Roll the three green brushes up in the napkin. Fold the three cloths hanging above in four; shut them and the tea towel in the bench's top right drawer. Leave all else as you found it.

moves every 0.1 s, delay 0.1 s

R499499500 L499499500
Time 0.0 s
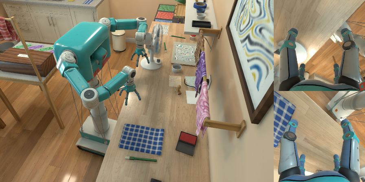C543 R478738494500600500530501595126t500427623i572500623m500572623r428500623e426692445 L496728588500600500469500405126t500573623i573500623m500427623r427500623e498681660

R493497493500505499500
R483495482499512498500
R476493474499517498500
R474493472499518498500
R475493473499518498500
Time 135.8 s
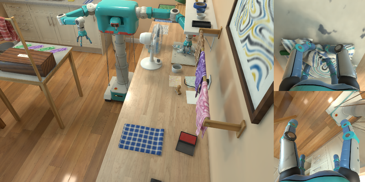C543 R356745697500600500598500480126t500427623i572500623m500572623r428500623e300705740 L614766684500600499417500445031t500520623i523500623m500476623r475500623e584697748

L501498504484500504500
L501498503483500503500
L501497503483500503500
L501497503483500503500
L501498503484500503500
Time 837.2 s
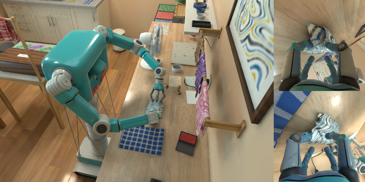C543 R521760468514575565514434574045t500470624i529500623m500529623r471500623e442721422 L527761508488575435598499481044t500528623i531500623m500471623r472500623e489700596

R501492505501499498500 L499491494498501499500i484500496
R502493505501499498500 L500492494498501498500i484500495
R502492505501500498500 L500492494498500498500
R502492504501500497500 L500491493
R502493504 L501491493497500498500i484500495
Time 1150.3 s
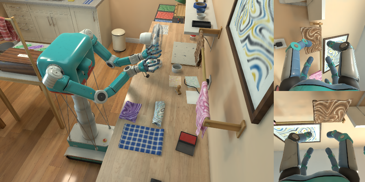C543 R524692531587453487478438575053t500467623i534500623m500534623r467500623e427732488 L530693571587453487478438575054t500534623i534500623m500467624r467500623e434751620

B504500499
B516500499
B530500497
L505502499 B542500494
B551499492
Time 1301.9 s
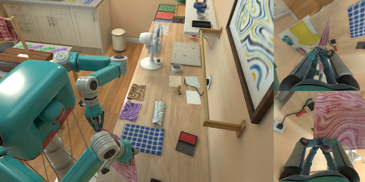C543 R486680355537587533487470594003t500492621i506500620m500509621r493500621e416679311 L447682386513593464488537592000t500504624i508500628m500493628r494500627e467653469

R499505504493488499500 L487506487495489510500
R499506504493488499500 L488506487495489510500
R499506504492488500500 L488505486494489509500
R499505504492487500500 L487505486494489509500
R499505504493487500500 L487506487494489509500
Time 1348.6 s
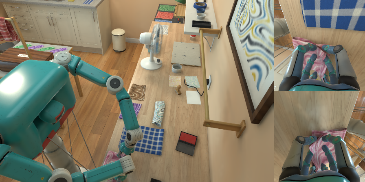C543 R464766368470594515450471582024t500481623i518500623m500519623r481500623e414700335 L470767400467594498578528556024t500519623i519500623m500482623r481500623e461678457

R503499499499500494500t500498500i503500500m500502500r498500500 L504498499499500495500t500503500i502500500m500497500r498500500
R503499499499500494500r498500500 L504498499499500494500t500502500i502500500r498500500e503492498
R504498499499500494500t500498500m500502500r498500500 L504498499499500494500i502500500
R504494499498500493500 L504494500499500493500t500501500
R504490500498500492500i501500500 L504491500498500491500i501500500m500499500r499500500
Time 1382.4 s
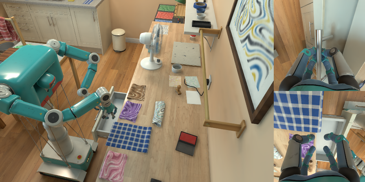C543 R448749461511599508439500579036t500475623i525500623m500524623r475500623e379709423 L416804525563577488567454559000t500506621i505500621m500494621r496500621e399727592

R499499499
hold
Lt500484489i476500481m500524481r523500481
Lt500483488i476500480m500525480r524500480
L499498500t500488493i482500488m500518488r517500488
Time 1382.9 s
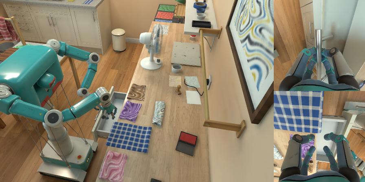C543 R448749461511599507439501579036t500475623i525500623m500524623r475500623e379709423 L416804525563577487567454558000t500506621i505500621m500494621r496500621e399727593

Lt500491495i486500491m500514491r513500492
L497499501 B500500500
L492499502500500501500t500490494i485500490m500516490r515500491
L488499503500500502500t500488493i483500488m500518488r517500488
L484499503t500502501i503500501m500501501r497500501
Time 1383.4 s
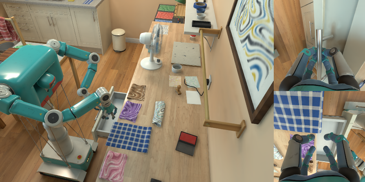C543 R448749460511599507439501579036t500475623i525500623m500524623r475500623e379709423 L415804525562577487568455558001t500507622i505500622m500493622r495500622e399727593

L484499503501500502500m500503501
L484499503501500502500i502500501r498500501
L485499503500500502500t500497499i498500499m500504498r502500499
L485499503500500502500t500487492i484500490m500517488r518500489
L484499503500500502500t500478485i472500478m500528476r529500477
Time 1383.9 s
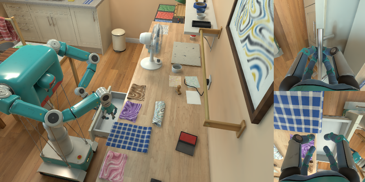C543 R448749461511599507439501579036t500475623i525500623m500524623r475500623e379709423 L409804526560579488569457558004t500510624i508500623m500493624r491500623e398728594

L484500503501500503500t500475481i468500471m500533469r533500470
L487499502i469500473r530500473
L492499501t500478483m500531471
hold
hold
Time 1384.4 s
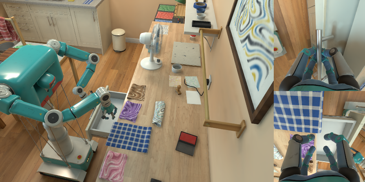C543 R448749461511599507439501579036t500475623i525500623m500524623r475500623e379709423 L404804527558581489570458558000t500506621i505500621m500495622r496500621e397729595

L492499501500500501500
L488499502
L486499502500500502500
L486499502500500502500
L487499502500500502500
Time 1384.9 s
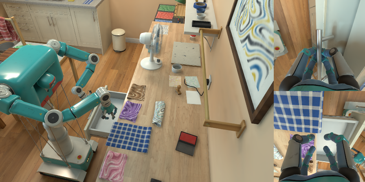C543 R448749461511599507439501579036t500475623i525500623m500524623r475500623e379709423 L401804528556582489571459558000t500506621i505500621m500495622r496500621e397730595

L487499502
hold
hold
hold
hold
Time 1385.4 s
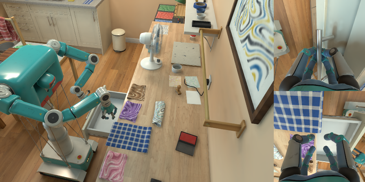C543 R448749461511599507439501579036t500475623i525500623m500524623r475500623e379709423 L398804529555582489571460558000t500506621i505500621m500495622r496500621e396731595

L492499501501500502500
L486499502
L482499503501500503500
L483499503500500503500
L489499502
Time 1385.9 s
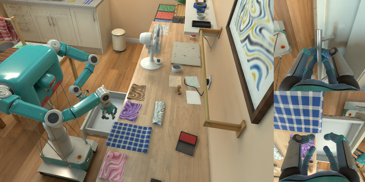C543 R448749461511599507439501579036t500475623i525500623m500524623r475500623e379709423 L394804529553584490572462557000t500506621i505500621m500495622r496500621e395732596

hold
hold
L493499501500500501500
L488499502501500502500e500501498
L484499502501500503500
L485499502
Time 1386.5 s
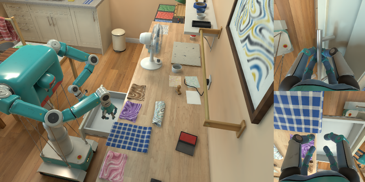C543 R448749461511599507439501579036t500475623i525500623m500524623r475500623e379709423 L391805530551585490573463557000t500506621i505500621m500495622r496500621e395732596

L490499502
L494499501500500501500
hold
hold
L493499501500500501500
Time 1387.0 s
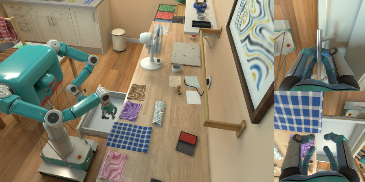C543 R448749461511599507439501579036t500475623i525500623m500524623r475500623e379709423 L388805531549586490574465557000t500506621i505500621m500495622r496500621e394733596

L488499502500500502500
L485499502501501503500
L486499502
L491499501500500501500i470500474
hold
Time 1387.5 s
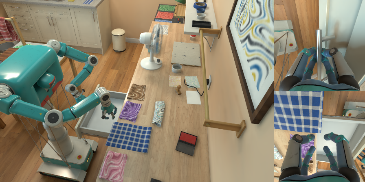C543 R448749461511599507439501579036t500475623i525500623m500524623r475500623e379709423 L384805531547588491575466557000t500506621i505500621m500495622r496500621e393734596

L497499500
hold
L496499500500500501500
L493499501
L489499502500500502500
L486499502501500503500
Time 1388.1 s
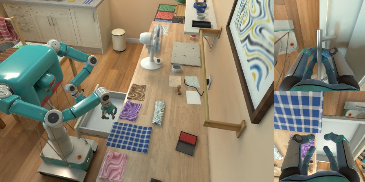C543 R448749461511599507439501579036t500475623i525500623m500524623r475500623e379709423 L382805532546588491575467557000t500506621i505500621m500495622r496500621e393734596

L487499502501500503500
L491499501
hold
hold
L493499501500500501500
L490499502500500502500
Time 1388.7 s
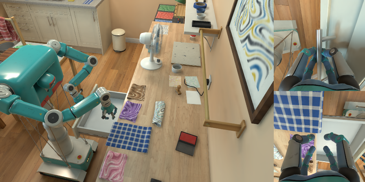C543 R448749461511599507439501579036t500475623i525500623m500524623r475500623e379709423 L379805532543590491576469557000t500506621i505500621m500495622r496500621e392735596

L487500502500500503500
L488499502
L491499501501500502500
hold
L497499500500500500500
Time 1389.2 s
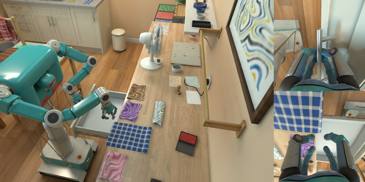C543 R448749461511599507439501579036t500475623i525500623m500524623r475500623e379709423 L375805533540591492577471557000t500506621i505500621m500495622r496500621e391736596

hold
hold
L494499501500500501500
L491499502500500502500
L488499502501500503500
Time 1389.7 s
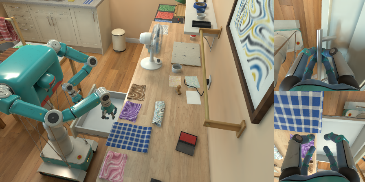C543 R448749461511599507439501579036t500475623i525500623m500524623r475500623e379709423 L374805533540591492577472557000t500506621i505500621m500495622r496500621e391737596

L488499502
L491499501500500502500
hold
hold
hold
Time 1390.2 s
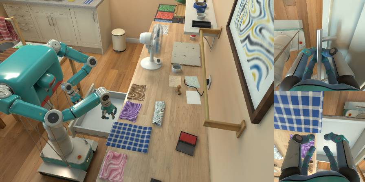C543 R448749461511599507439501579036t500475623i525500623m500524623r475500623e379709423 L371805534537593492578474556000t500506621i505500621m500495622r496500621e391737597

L494499501
L491499502500500502500
L489500502501500503500
L489499502501500502500
L492499501
L495499501500500501500
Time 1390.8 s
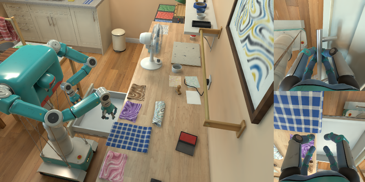C543 R448749461511599507439501579036t500475623i525500623m500524623r475500623e379709423 L369805534535594493579475556000t500506621i505500621m500495622r495500621e390738597

L497499500
hold
Lt500479484i471500474
Lt500484489i477500482m500525480r523500482
Lt500497497i494500495m500507494r506500495
Lt500507502i508500502m500493501r492500502
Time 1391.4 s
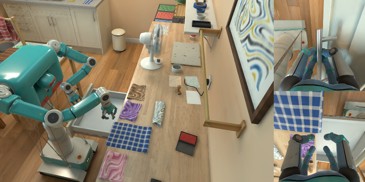C543 R448749461511599507439501579036t500475623i525500623m500524623r475500623e379709423 L368805534534594493579476556000t500507621i505500621m500494622r495500621e390738597

Lt500507501i509500502m500492500r491500502
Lt500505501m500494501
hold
hold
Lt500504500i504500500m500495500r495500500
Lr496500500
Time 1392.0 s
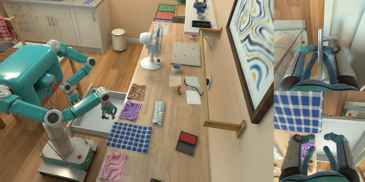C543 R448749461511599507439501579036t500475623i525500623m500524623r475500623e379709423 L367805534534594493579476556014t500514623i514500623m500486623r486500623e390739597

hold
hold
Lt500504500i505500500m500496500r495500500
L499499501r496500500
hold
hold
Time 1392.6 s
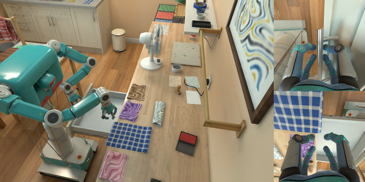C543 R448749461511599507439501579036t500475623i525500623m500524623r475500623e379709423 L367805535534594493579476556028t500521623i521500623m500479623r479500623e390739597

hold
hold
L499497500500500501500
L497490501501500507500
L495482501503500513500
L495477502503500515500
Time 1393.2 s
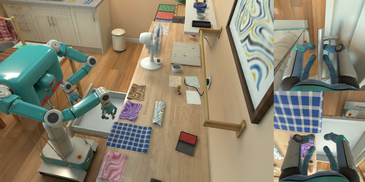C543 R448749461511599507439501579036t500475623i525500623m500524623r475500623e379709423 L367802535527596494581481556029t500521623i522500623m500479623r479500623e390737597

L496476502503500516500e514479504
L497475502503500516500e514477503
L499474501503500515500
L502474500503500515500
L504475499503500514500
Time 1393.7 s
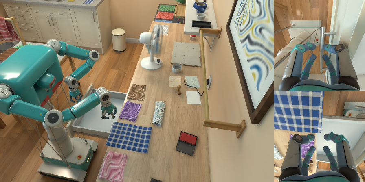C543 R448749461511599507439501579036t500475623i525500623m500524623r475500623e379709423 L365790536499600500583501555029t500521623i522500623m500479623r479500623e397726600

L503484499502500509500
L500493499
L499498500
hold
R498499499500500499500t500496500i504500500m500504500r496500500 L500498500t500505500i504500500m500495500r495500500
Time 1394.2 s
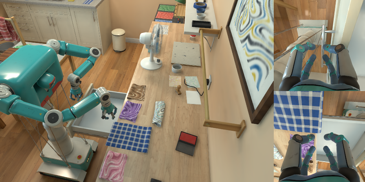C543 R448749461511599507439501579036t500475623i525500623m500524623r475500623e379709423 L366785536488599502583508555029t500521623i522500623m500479623r479500623e400720600

R494502493499502496500t500495500i505500500m500505500r495500500 L505489498500500502500i505500500
R490505486499504492500i504500500r496500500 L510479494500500503500
R487506483499504490500 L514477490501500503500
R488506483499504489500t500497500i504500500m500504500r496500500 L517479486501500502500t500504500i504500500m500495500r495500500
R490505485498502490500t500492500i509500500m500509500r491500500 L521484482499500497500t500512500i511500500m500488500r488500500
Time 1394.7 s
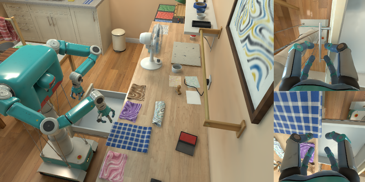C543 R444751455524597504444510582045t500470623i529500623m500529623r471500623e375715414 L371777533485599503582511555039t500526623i527500623m500474623r474500623e403715599

R491505485498501492500 L524488479497500492500
R493505486499500493500 L525492475496500489500t500507500i508500500
R494505486499500493500t500498500 L526494472496501488500
R495504486498500493500 L528495471496501488500
R494504486498500493500 L527495472496500488500
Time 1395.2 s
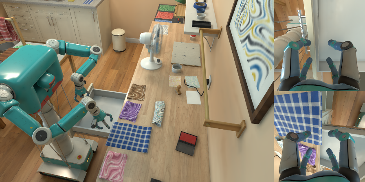C543 R441755447538593501447520583061t500463623i538500623m500538623r462500623e367721403 L385773520500600498584501554062t500538623i537500623m500462623r462500623e407711590

R494504487499500493500 L527495472496500487500
R494505487499500493500 L527496472496500488500
R495505487499500493500 L528496471496500488500
R495505487498500493500 L527495472496500488500
R494504486498500493500 L527495472495501488500
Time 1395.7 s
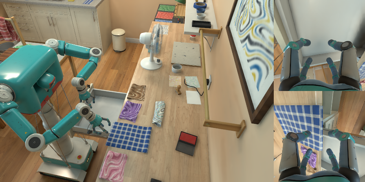C543 R438758440550587499451529582062t500463623i538500623m500538623r462500623e359725395 L401771504522597491582486555062t500538623i538500623m500462623r462500623e409709579

R494505486499500493500 L526495472495501488500
R494505487499500493500 L527495472496500488500
R494505487498500493500 L527496472496500488500
R495505488498500493500 L527496473496500488500
R496506489499500493500 L526497473496500488500
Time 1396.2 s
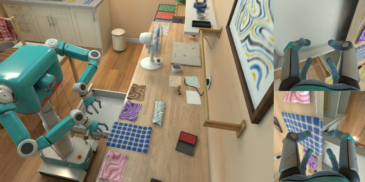C543 R436761432560580496455538581062t500463623i538500623m500538623r462500623e350728388 L416769489542589484578473556062t500538623i538500623m500462623r462500623e409708568

R497506492499500494500 L524498474497500489500
R498507494499500496500 L523500475498500491500
R499508497499500497500 L522501476498500492500
R499508498499500497500 L521501476498500492500
R499508499500500497500 L521501477498500493500
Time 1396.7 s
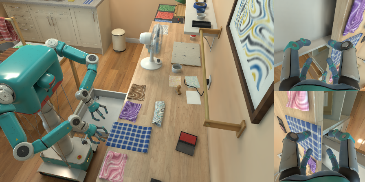C543 R435765429567574495458543580062t500463623i538500623m500538623r462500623e344731386 L430769475557579480573462557062t500538623i538500623m500462623r462500623e407708557

R500509499500500497500 L521501477498501493500
R500509499499500497500 L521502476498501492500
R500508499499500497500 L519502478498500493500
R499504499 L511500486499500495500
hold
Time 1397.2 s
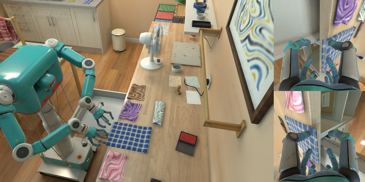C543 R436770428571570495461546580062t500463623i538500623m500538623r462500623e342735386 L441771462567571477568455558062t500538623i538500623m500462623r462500623e402710545

hold
hold
R505500499i499500500m500499500r501500500 L505502500t500499500i499500500m500501500r502500500
R509502498t500501500i498500500m500498500r502500500 L510504498r501500500
R511504498i499500500m500499500r501500500 L512506498t500496499i494500499m500506499r506500499
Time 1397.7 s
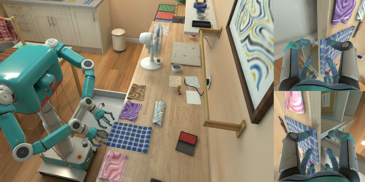C543 R437771427571570495461546580062t500463623i538500623m500538623r462500623e342735387 L443771462568570477567454558061t500537623i537500623m500462623r463500623e401711543

R511503498i499500500m500499500r501500500 L511505498t500499500i499500500m500501500r501500500
R510501498 L510502498
R510499498t500501500i498500500m500498500r502500500 L509500498
R510498498i499500500m500499500r501500500 L509499498
R509498499t500501500i498500500m500498500r502500500 L509499498t500499500i499500500m500501500r501500500
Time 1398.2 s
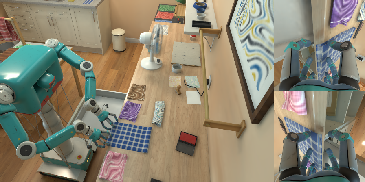C543 R443773426571570495461546580059t500464623i536500623m500536623r464500623e345734389 L449774460567570477567454558059t500536623i536500623m500464623r464500623e399712540

R508499499i500500499m500500499r500500499 L509498498t500499500i500500501m500501500r500500501
R508499498i499500500m500499500r501500500 L509498498t500500501i500500501m500501500r501500500
R505499499t500505499i494500499m500494499r506500499 L505499499t500496499i494500499m500506499r507500499
Rt500504500i497500500m500497500r503500500 L501500500t500497500i496500500m500503500r504500500
R499500500t500503499i496500499m500496499r504500499 L499500501t500496499i495500499m500504499r505500499
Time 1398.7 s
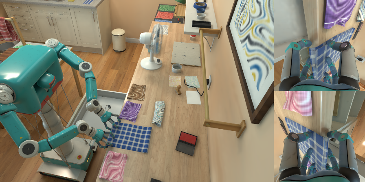C543 R447773426571570495461546580052t500467623i533500623m500533623r467500623e348733390 L453774459567570477567454558053t500534623i533500623m500467623r468500623e397712537

R499500500t500507499i490500498m500490498r510500498 L498500500t500492498i490500497m500510498r510500497
R499501500t500501500i498500500m500498500r502500500 L498501500t500499500i498500500m500501500r502500500
Rt500505499i493500499m500493499r507500499 Lt500496499i493500498m500507499r507500498
Rt500510497i487500496m500488496r512500496 Lt500491497i487500496m500512496r513500496
R499498500t500514495i482500493m500483493r517500493 L499499501t500487496i482500493m500517494r518500493
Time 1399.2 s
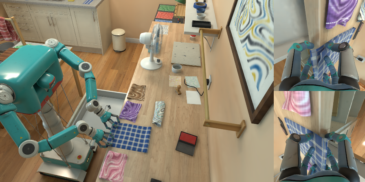C543 R447774426571570494461546580039t500472622i527500622m500525622r475500622e348734391 L453775459568570477567454558041t500528622i526500621m500474622r474500622e397713537

Rt500512496i482500493m500486494r515500494 L499498501t500489497m500514495r517500494
R500499500t500508498i486500495m500491497r511500496 L500499501t500491497i488500496m500509497r516500494
R500499499t500506499i489500497r510500497 L500500501t500493498i492500498m500506499r514500495
R500499499t500506499i490500497m500495500r510500497 Lt500494499r513500495
R500499499t500506498i490500497m500495499r511500496 L501500502t500495499i493500498m500505498r514500494
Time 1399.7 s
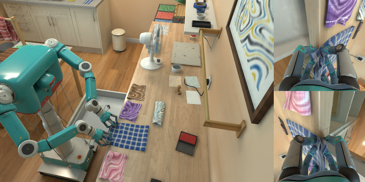C543 R446773426571570495461546580013t500484619i514500618m500511617r485500619e348734390 L452774459568570477567454558013t500516618i511500617m500490617r483500620e398712538

Rt500506498i490500496m500494498r512500495 L501500502t500495499i493500498m500505498r515500494
R501499499t500506498m500493497 L500500502t500494498i492500497m500506498
R500499499i490500496r512500495 L500499502r515500493
R500498499t500506498m500493497r512500495 Lt500494498i492500497m500506497r516500493
Ri489500495r513500494 Lt500494498m500507497
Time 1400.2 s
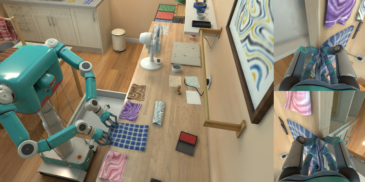C543 R446772426571570495461546580008t500487619i512500619m500509618r486500620e348733390 L452773460568570477567454558009t500513619i509500618m500491618r485500621e398712538

Rt500506498m500492496 L500500501
Lt500493497i492500496m500508496r516500492
Ri490500496m500492497r512500495 Lm500507496
Rt500505498i492500496m500494497r510500495 Lt500495498i494500497m500506497r514500493
Rt500504499i493500497m500495498r508500496 Li495500498m500504498r513500494
Rt500502499i495500498m500498499r506500497 Lt500497499i497500499m500503499r511500495
R500499499t500502499 L501500502t500496499i495500499r512500495
R500497499t500507496i489500494m500491495r513500493 L500498502t500491496i489500494m500511494r519500490
R499495499t500510495i485500491m500486492r517500490 L499495502t500490495i487500493m500513493r521500489
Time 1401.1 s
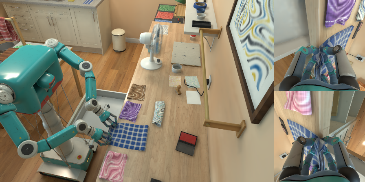C543 R446772426571570495461546580009t500488620i511500620m500510619r487500621e347733390 L451773460568570477567454558009t500513621i508500619m500491619r485500622e398712538

R498493500t500510495i484500491 L498494502t500489494i487500491m500513492r521500488
R497493500r516500491 L498494502i487500492
Rt500510495 Lm500512493r520500488
Rm500487492r516500491
L500498501
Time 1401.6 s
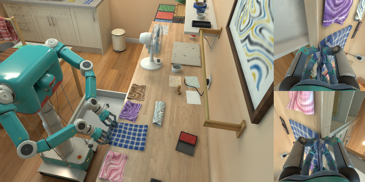C543 R445770426571570495461546580006t500489620i510500620m500509619r489500620e347733389 L451771460567570477567454558005t500512620i507500619m500493618r487500622e399711540

Rm500486492 Lr520500488
Rr516500490
Ri484500491
hold
Rt500511494
Rr517500490
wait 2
R498491500501500502500 L499491502500499502500
R498483500501500504500 L499484502501500504500
R498479500501500505500 L499479501501500505500
R497480499501500505500 L498480501501500505500e505485502
R497480499501500505500e506491498 L497479501501500505500
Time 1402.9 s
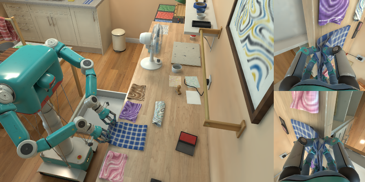C543 R445765426567574495459543580006t500489621i510500620m500508620r489500621e349729388 L450766460564574478570457558005t500512620i507500619m500493618r487500622e401708540

R497479500501500505500 L497480502501500505500
R497479501501500505500 L497480502501500505500
R497478500501500505500 L497480502501500505500
R496480499501500505500m500485491 L497479501501500505500
R496480500501500505500 L497480501501500505500
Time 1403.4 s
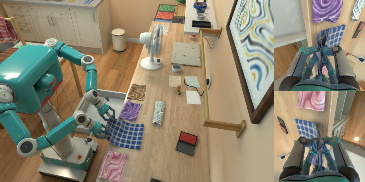C543 R443755427560580497455537581006t500489621i510500620m500508620r489500621e353724387 L449756460557580479573463557005t500512620i507500619m500493619r487500622e403701541

R497480500501500505500 L497480502502500505500
R497480500501500505500 L497481502501500505500
R498487500 L498487501
hold
hold
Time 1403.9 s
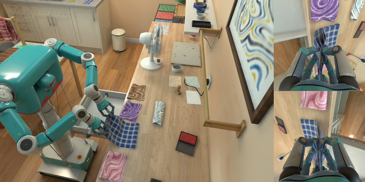C543 R442746427554584498452532582006t500489621i510500620m500508620r489500621e356718387 L448747461550584480576468556005t500512620i507500619m500493619r487500621e404696542

hold
hold
hold
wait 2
R499490499500500502500 L499490501501499501500
R498481499500500503500 L499481501501499503500
